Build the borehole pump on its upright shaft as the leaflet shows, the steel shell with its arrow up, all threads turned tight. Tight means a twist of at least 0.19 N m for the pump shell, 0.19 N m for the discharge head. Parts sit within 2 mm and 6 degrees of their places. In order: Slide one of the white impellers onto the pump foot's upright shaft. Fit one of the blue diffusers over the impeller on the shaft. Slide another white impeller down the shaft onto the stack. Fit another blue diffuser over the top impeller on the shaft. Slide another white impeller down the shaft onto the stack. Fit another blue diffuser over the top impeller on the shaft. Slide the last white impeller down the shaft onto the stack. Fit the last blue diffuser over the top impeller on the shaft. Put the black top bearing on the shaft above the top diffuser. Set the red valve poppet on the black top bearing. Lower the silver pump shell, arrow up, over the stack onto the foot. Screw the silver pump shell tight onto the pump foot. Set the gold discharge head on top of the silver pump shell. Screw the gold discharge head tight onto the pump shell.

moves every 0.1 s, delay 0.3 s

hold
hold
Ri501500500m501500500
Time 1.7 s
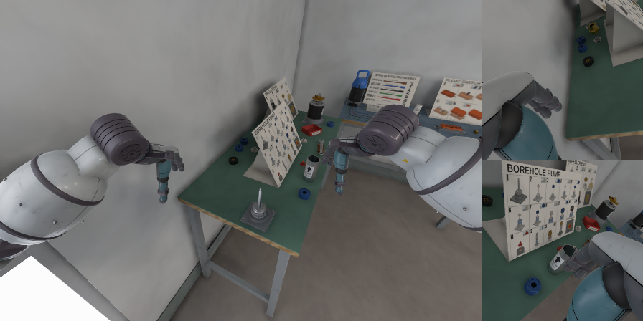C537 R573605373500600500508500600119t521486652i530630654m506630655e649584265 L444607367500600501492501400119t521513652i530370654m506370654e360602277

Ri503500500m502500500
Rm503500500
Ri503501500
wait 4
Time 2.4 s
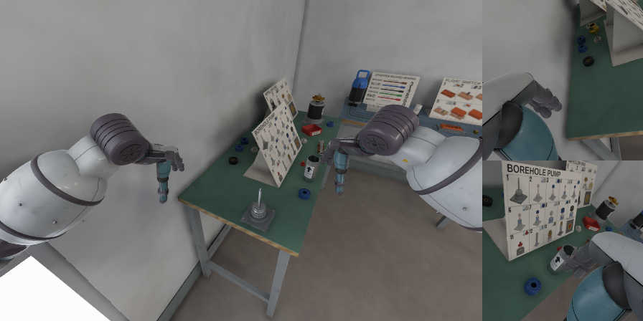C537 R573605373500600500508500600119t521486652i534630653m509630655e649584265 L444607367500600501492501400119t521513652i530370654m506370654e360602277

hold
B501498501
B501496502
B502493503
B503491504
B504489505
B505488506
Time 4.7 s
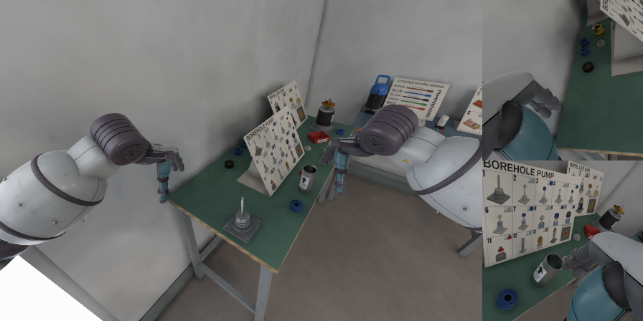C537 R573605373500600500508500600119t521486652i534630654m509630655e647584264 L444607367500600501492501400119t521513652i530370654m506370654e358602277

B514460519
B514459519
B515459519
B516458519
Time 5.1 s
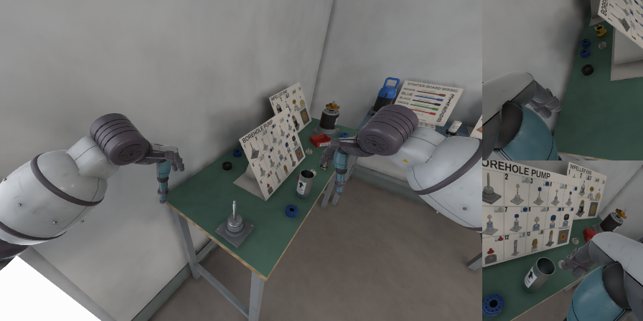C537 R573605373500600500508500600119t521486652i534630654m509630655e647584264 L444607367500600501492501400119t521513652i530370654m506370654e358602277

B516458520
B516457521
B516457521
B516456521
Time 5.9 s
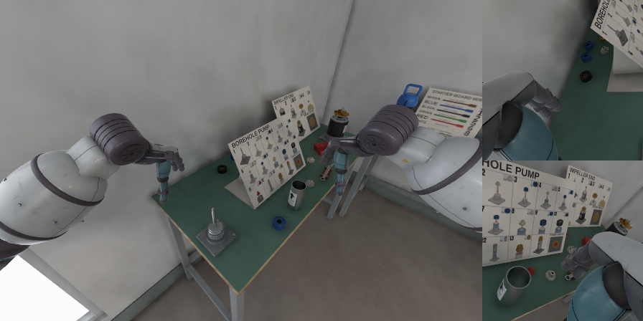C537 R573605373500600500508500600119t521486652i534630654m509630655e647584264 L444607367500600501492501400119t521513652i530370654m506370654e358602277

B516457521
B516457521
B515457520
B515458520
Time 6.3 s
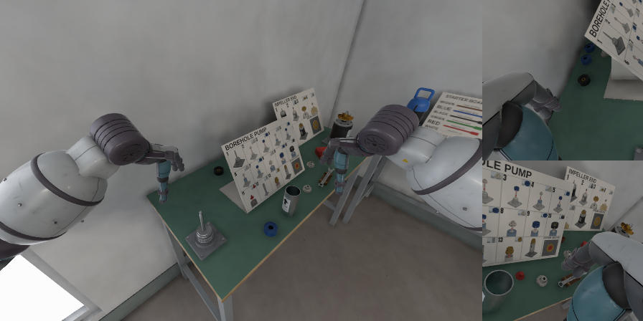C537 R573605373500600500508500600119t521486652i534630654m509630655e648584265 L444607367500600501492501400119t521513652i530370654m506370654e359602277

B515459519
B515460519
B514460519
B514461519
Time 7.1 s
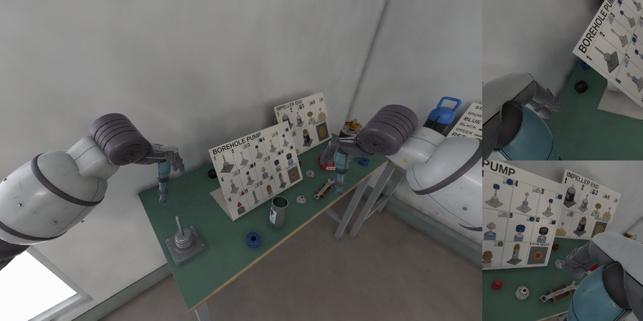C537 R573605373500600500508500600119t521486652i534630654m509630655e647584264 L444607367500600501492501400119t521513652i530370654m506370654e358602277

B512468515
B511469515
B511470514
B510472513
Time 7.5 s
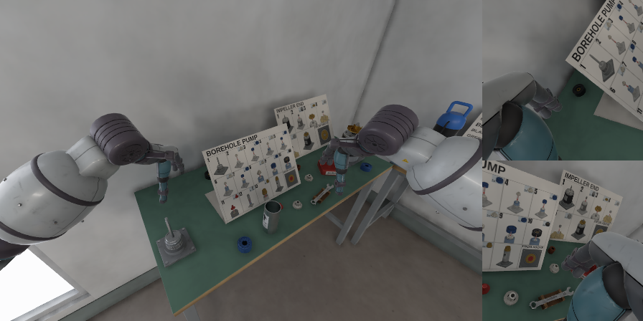C537 R573605373500600500508500600119t521486652i534630654m509630655e647584264 L444607367500600501492501400119t521513652i530370654m506370654e358602277

B509474512
B509476511
B508477511
B507479510
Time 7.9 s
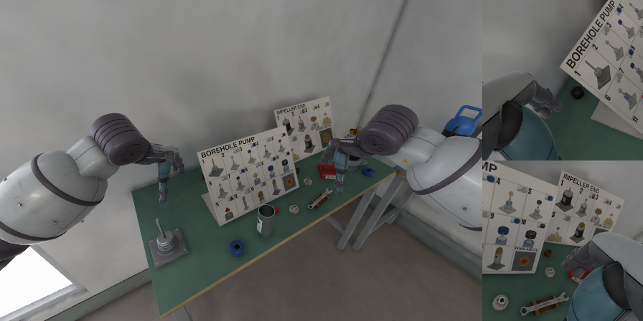C537 R573605373500600500508500600119t521486652i534630654m509630655e647584264 L444607367500600501492501400119t521513652i530370654m506370654e358602277

B506481509
B506483508
B506485507
B505487506
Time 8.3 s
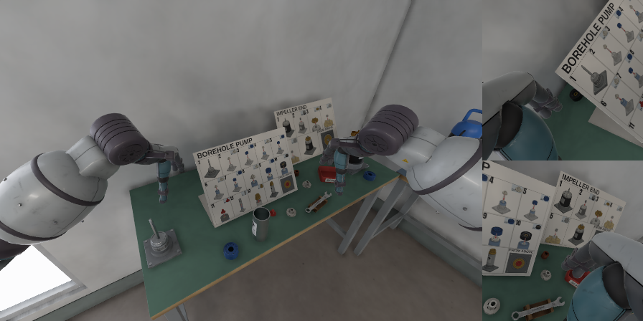C537 R573605373500600500508500600119t521486652i534630654m509630655e648584264 L444607367500600501492501400119t521513652i530370654m506370654e359602277

B504489505
B503492504
B502494503
B501496502
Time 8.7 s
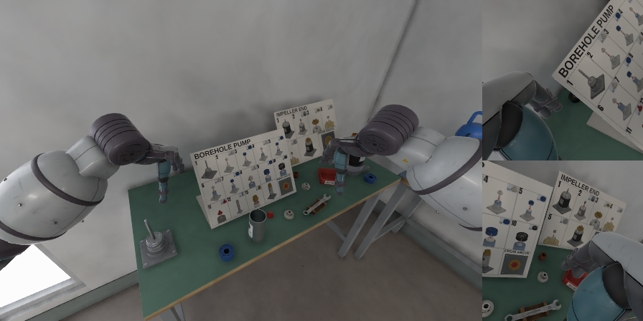C537 R573605373500600500508500600119t521486652i534630654m509630655e648584265 L444607367500600501492501400119t521513652i530370654m506370654e359602277

hold
hold
hold
R490502502501496500500t500502501i500497501m500498500 L492498494
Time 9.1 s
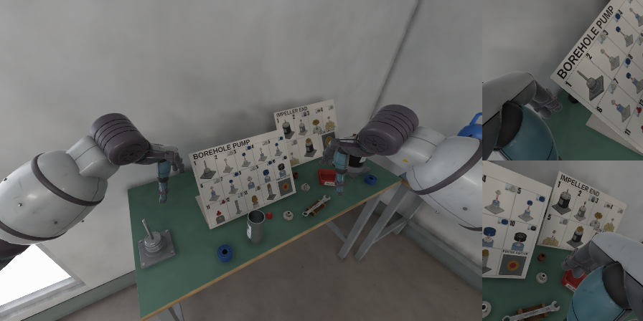C537 R573605373500600500508500600119t521486652i534630654m509630655e648584265 L444607367500600501492501400119t521513652i530370654m506370654e359602277

R479504504502491500500t500505501i500494501m500494500 L482495488500499500500
R468506506502487500500t500509501i500491501m500491500 L469490479500498500500
R463506508503484500500t500511501i500490500m500489500 L460488472500497500500
R460507508503483500500t500511501i500490500m500489500 L454486468500497500500
R462506508503484501500i500490500m500489500 L455487468499497499500
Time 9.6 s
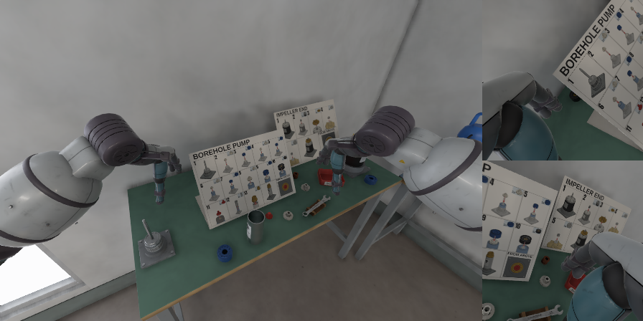C537 R569606374500600501502499600119t521488652i534627655m509628654e647584266 L441606365500600501493501400119t521513652i530370654m506370654e356600274

R472505506502488501500i500490500m500489500 L463489473499498499500
R484504504502492501500t500502498i500490500m500489500 L471492479499498500500
R490503503501495501500t500505499i500489500m500489500 L475493483500498500500
R492502502501496500500t500508500i500489500m500489500 L477492484500498500500
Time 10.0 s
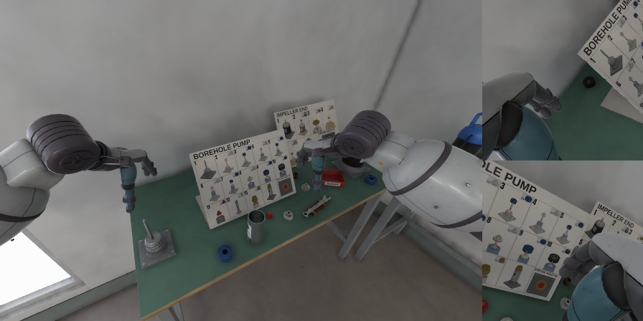C537 R554609377499600505480495598092t522502655i534614655m509614654e642588273 L424601353500600501497501400119t521513652i530370654m506370654e342588256

R494501501t500510500i500489500m500489500 L479493485e488479471
Rt500511500i500489500m500489500 L480494486499499500500e497505477
Rt500510500i500489500m500489500 L480495486499498500500e505528481
Rt500510500i500494500m500495500 L481494486e507532482
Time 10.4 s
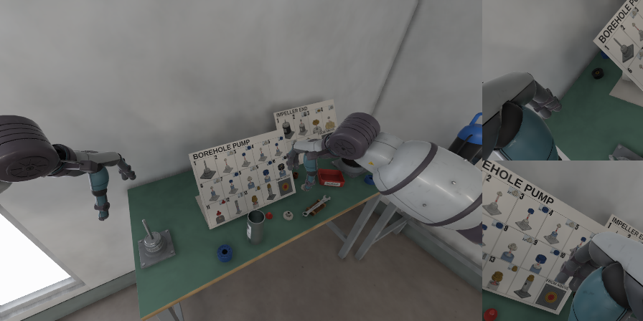C537 R548610379498600507471493595070t522508654i534598655m509599655e639589275 L412597345500600501499501400119t521514652i530370654m506370654e330571238

Rt500510500i500496500m500496500 L477494484e508532479
Rt500511500 L468491477499498501500e510535472
R500499500t500503499i500497499m500496499 L458488470499497501500
Ri500500499m501500500 L454486466499496500500
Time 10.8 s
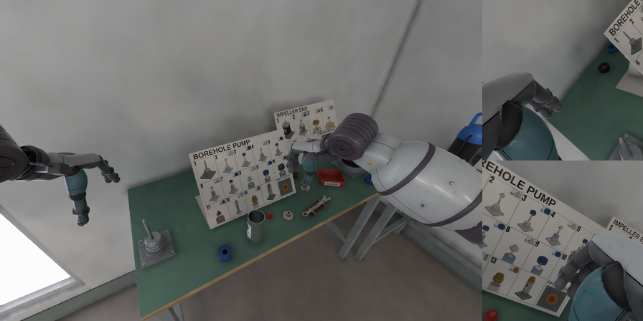C537 R548610379498600507470493595047t522520654i534587655m509588655e640589275 L405595339501600501501501400119t521514652i530370654m506370654e333583230

Rt500502500i500501500m500501500 L453487466499497500500
Rt500506500i500499500m500499500 L454487467499497501500
Rt501513498i499494499m500495498 L455487468499497501500
Rt500501500i500501500m500501500 L457487470498497501500
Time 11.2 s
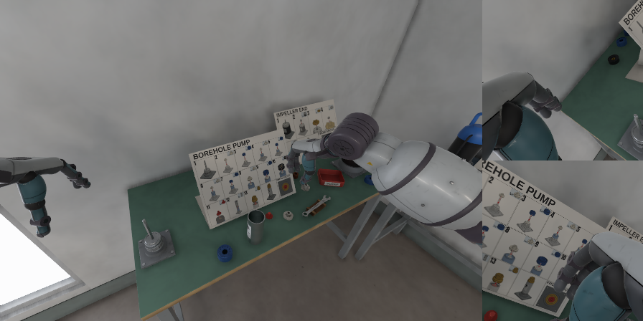C537 R548610379498600507471493595038t522526653i534585654m509585654e640589275 L391590329501600501504501400119t521514652i530370654m506370654e338596219

Ri500502501m500502501 L462489474498497501500e503501478
Rt499495501 L473492481e497491479
L485495489499499501500e497492486
L494498496e498497496
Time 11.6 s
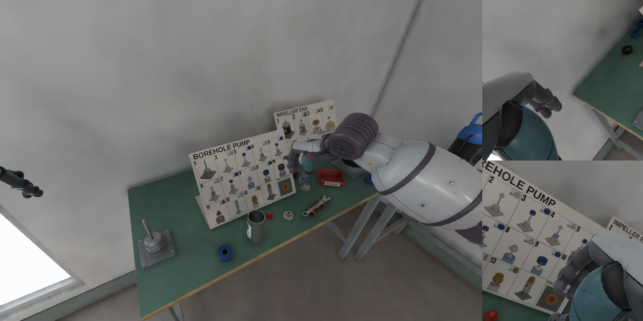C537 R548610379498600507471493595027t522535652i533582654m509583653e640589275 L372585316501600501508501400119t521514652i530370654m506370654e344606209

hold
hold
L500500500
hold
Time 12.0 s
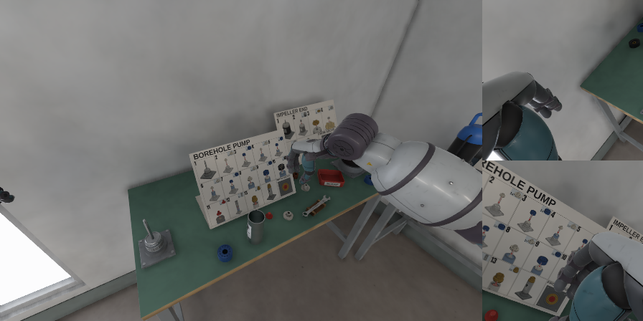C537 R548610379498600507471493595036t521530653i534586655m509586655e640589275 L365583311500600501510501400119t521514652i530370654m506370654e344604203

hold
R500502500 L500501500
R500509500499500500500e501504500 L500506501e501506501
R500517499e504510502 L500514501499500500500e501514503
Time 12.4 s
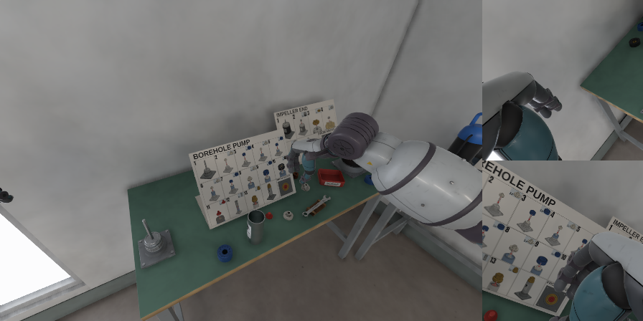C537 R548610379498600507471493595036t521530653i534586655m509586655e640589275 L365583311500600500510500400119t521514652i530370654m506370654e344604203

R500524499e505517504 L500521500e501521503
R500526500499500501500e506522504 L500525500e502526503
R500526500e505523504 L500527500500500500500e503528501
R500527500e504524503 L500528500e503529500
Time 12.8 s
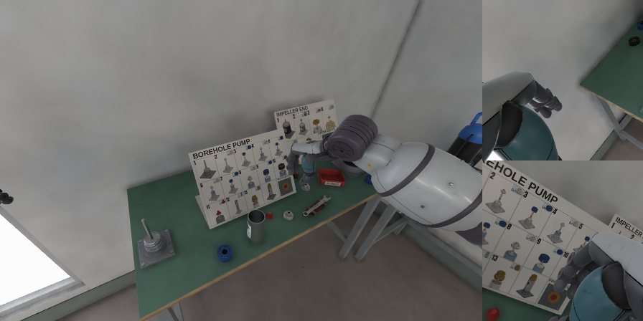C537 R548611378498600506471494595036t521530653i534586655m509586655e640589274 L365583310500600500510500400119t521514652i530370654m506370654e344604202

R500525500e503524503 L500526500e503526500
R500521500e502522503 L500522500e501523501
R500520500e502521503 L500521500e501522501
R500519500e502520503 L500519500e500521501
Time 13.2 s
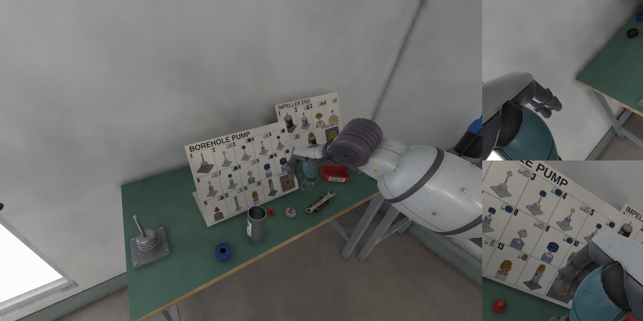C537 R547611372498600505471494595036t521530653i534586655m509586655e642587270 L364583304500600499510499400119t521514652i530370654m506370654e345604197

R500520500e502521503 L500520500e500521501
R500521500e502522502 L500522500e501522500
R500520501501500499500e502521502 L500521500e501522500
R500519501e502520502 L500520500e501521500
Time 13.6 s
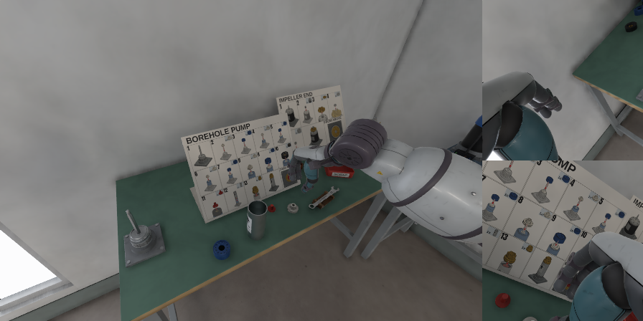C537 R547610369498600505471494595036t521530653i534586655m509586655e642585268 L364582301500600499510499400119t521514652i530370654m506370654e345603194

R500519500e502519502 L500520500e501521500
R500520500e502520502 L500521500e502521499
R500519500e502519501 L500519500501500500500e502521499
R500519500e502519501 L500519500e502521499
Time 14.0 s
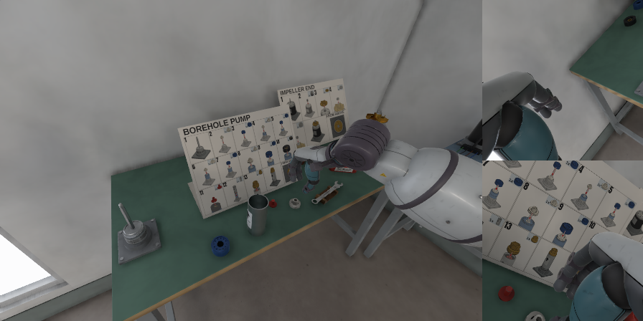C537 R547608367498600506471494595036t521530653i534586655m509586655e643584266 L364580299500600499510499400119t521514652i530370654m506370654e345602191

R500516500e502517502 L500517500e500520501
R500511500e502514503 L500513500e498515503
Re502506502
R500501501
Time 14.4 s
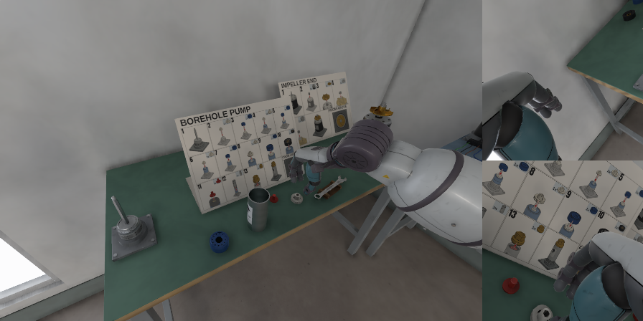C537 R547608364498600506471494595036t521530653i534586655m509586655e643583265 L364580297500600500510500400119t521514652i530370654m506370654e346602189

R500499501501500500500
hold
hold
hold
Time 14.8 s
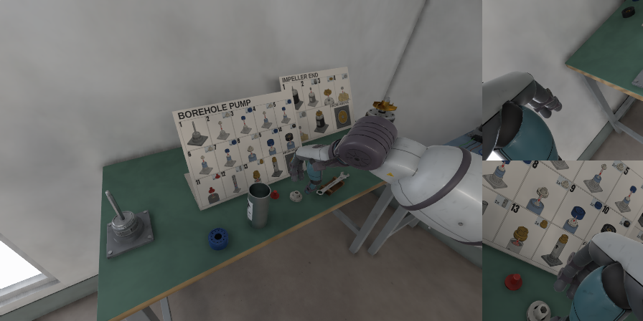C537 R547605363498600506471493595036t521530653i534586655m509586655e644582265 L364578295500600500510500400119t521514652i530370654m506370654e345601189

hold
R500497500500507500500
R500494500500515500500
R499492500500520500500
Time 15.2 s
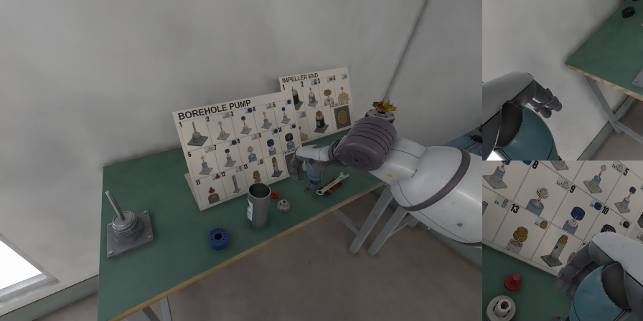C537 R547605364498600507470493595036t521530653i534586655m509586655e644582265 L364578296500600500510500400119t521514652i530370654m506370654e345601189

R499493499500521500500
R499493500500521500500
R499493500500521499500
R499493500499521499500
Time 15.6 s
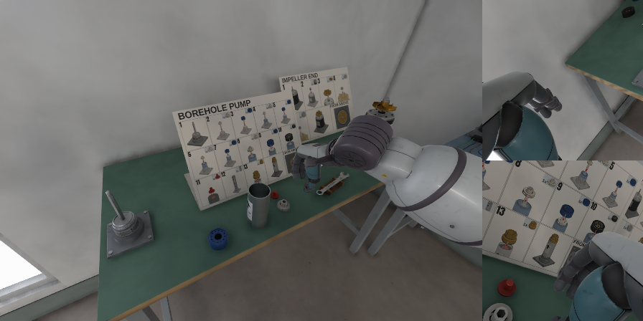C537 R547603364499600507487493599036t521530653i534586655m509586655e642583267 L364578296500600500510500400119t521514652i530370654m506370654e345601189

R499493500499521499500e485494522
R499492500500521499500e490481523
R499492500500521499500e493472524
R499492500500521499500e492469524
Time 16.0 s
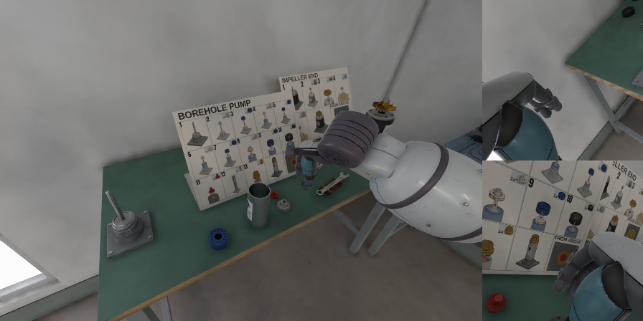C537 R547600364500600507516493599036t521530653i534586655m509586655e636584274 L364578296500600500510500400119t521514652i530370654m506370654e345601189

R499493500499521499500e492469523
R499493500499520499500e489468523 L500500500
R499493500499520499500e489468522
R499492500499520500500e489464521
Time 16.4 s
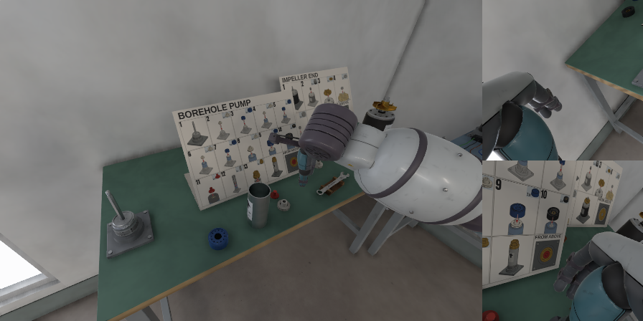C537 R547597363502600507544493590036t521530653i534586655m509586655e633575283 L364578295500600500510500400119t521514652i530370654m506370654e345601189

R499492500499520500500e489451521
R499492499499520500500e488440520
R499492499499521499500e487435518
R499492499499521500500e483440516
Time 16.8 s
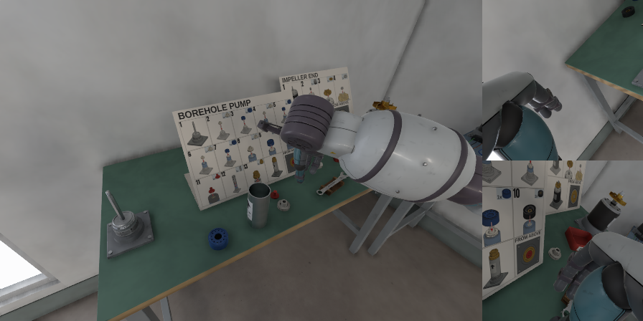C537 R546594363504600505567493574036t521530653i534586655m509586655e629562291 L364578295500600500510500400119t521514652i530370654m506370654e345601189

R499492500499521500500e481446514
R499492500499521500500e480454512
R498492500499520499500e478458511 Le500500501
R498492500499520499500e478462510 Le500500499
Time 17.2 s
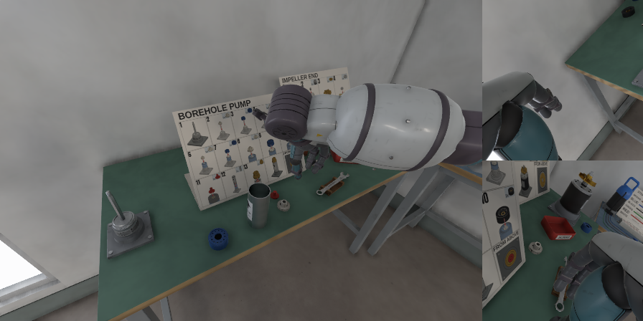C537 R546592363506600504585493552036t521530653i534586655m509586655e624538298 L364578296500600500510500400119t521514652i530370654m506370654e345601189

R498492499499520500500e478466508
R497492499499521500500e479471507
R497493499499521500500e478470506
R497494499499520500500e477470505
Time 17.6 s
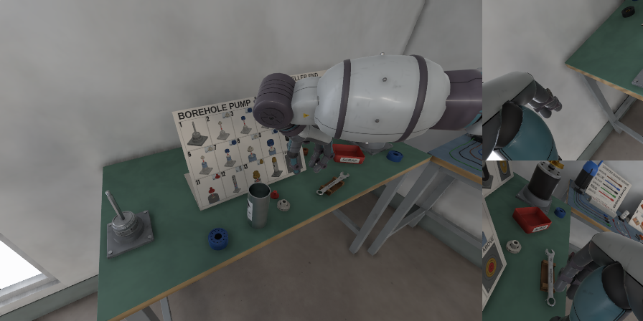C537 R546589363507600502597493525036t521530653i534586655m509586655e616521303 L364578295500600500510500400119t521514652i530370654m506370654e345601189

R497492499499520500500e476466503
R496494497499520500500e475467502
R495494497499521499500e475469501
R495495497500521500500e476475502
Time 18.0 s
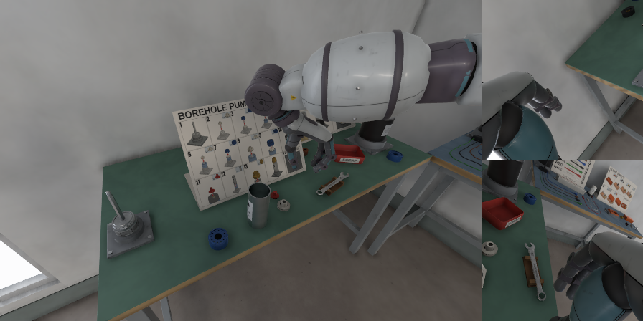C537 R545586362506600500600494496036t521530653i534586655m509586655e608509305 L364578295500600500510500400119t521514652i530370654m506370654e345601188

R495496498500521500500e483488503
R495497497499520500500e487495504
R495501496499520500500e485492503
R494501497499520500500e486491502
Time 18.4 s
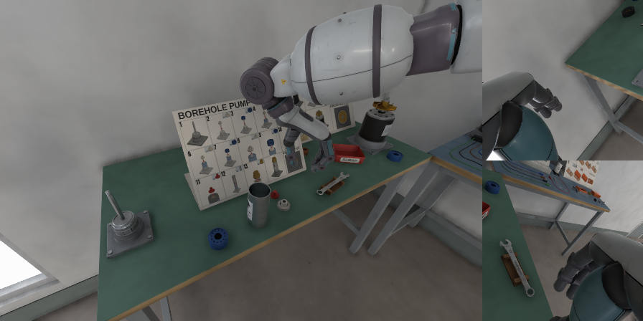C537 R543583361506600498594493468036t521530653i534586655m509586655e598496305 L364578295500600500510500400119t521514652i530370654m506370654e345601189

R494502496499521500500e491499503
R495503496499521500500
R496504497500520500500
R496505498500520500500
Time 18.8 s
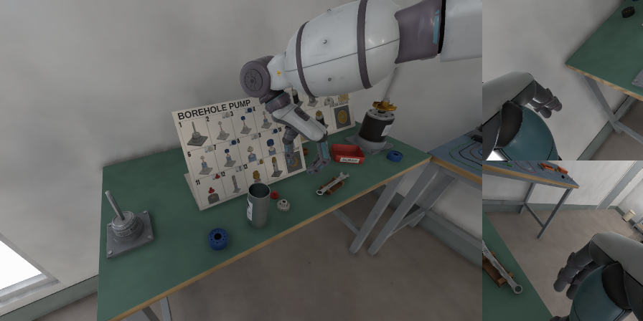C537 R541583360505600496581493442036t521530653i534586655m509586655e592493306 L364578295500600500510500400119t521514652i530370654m506370654e345601188

R496505498499521500500
R496506497499521500500
R496506497499520500500
R496505497500520500500e505505500
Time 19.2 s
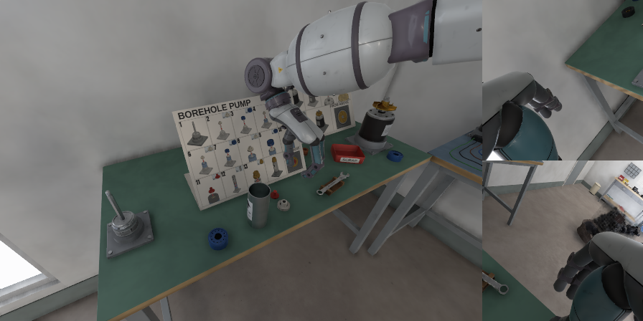C537 R539584358504600495561493421036t521530653i534586655m509586655e591495308 L364578295500600500510500400119t521514652i530370654m506370654e345601188

R497505498500521501500e510508499
R497506498500521501500e514511498
R498507498499520501500
R498507498499520500500
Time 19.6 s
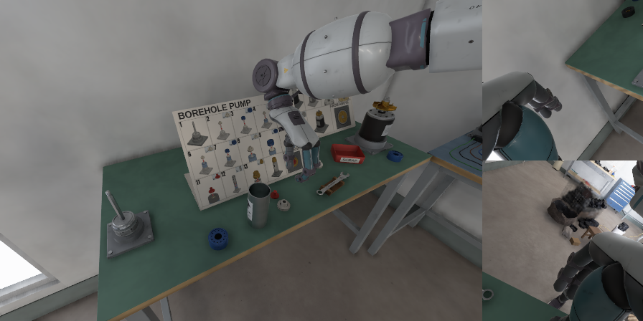C537 R537587357503600493536493407036t521530653i534586655m509586655e593499308 L364578295500600500510500400119t521514652i530370654m506370654e345601188

R498506498500521500500
R497506497500521500500
R497506497500521501500
R498507498500520501500
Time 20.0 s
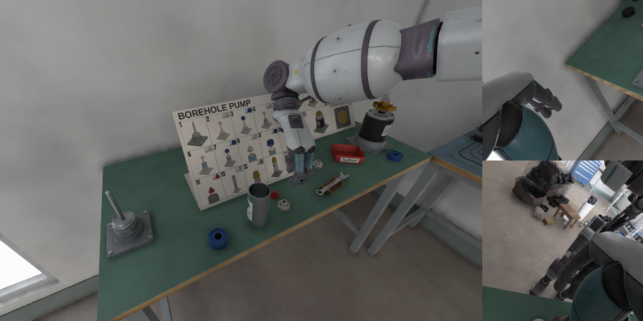C537 R536589356500600493508493401036t521530653i534586655m509586655e597503308 L364578295500600500510500400119t521514652i530370654m506370654e345601188

R499507499500520501500e515502493
R498507498499520500500e514500492
R498507498499521500500
R498507498500521501500
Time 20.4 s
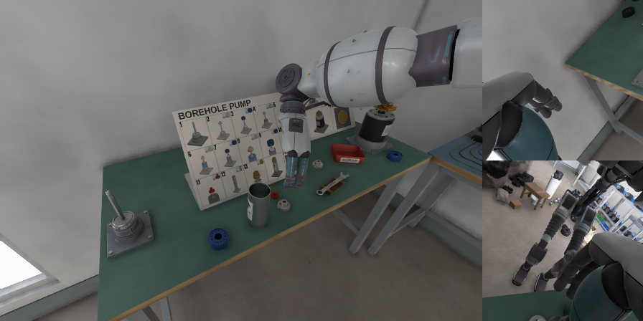C537 R534592355498600493476493403036t521530653i534586655m509586655e604505305 L364578295500600500510500400119t521514652i530370654m506370654e345601188

R499507499500521501500e526514489
R500507499500520501500e527516488
R500508498500520500500
R499507499500521500500
